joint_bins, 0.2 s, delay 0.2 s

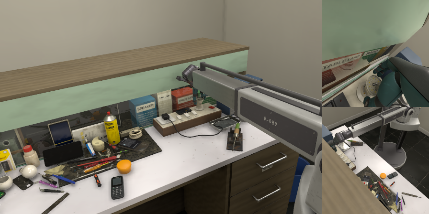R joints 52 86 310 -35 -66 71, 518 -742 108, 5 -6 -100, -38 -92 4, 63, tips 15 9 122, 24 86 123, 6 87 123, -9 31 78, -18 33 70. Torso joints 615. Camera 278 444 653, 34 -84 -43, -94 -34 -8

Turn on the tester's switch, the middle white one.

124 132 124 128 120 128 174 128 128 128 128 128 128 128 128 128 128 128 128 128 128 128 128
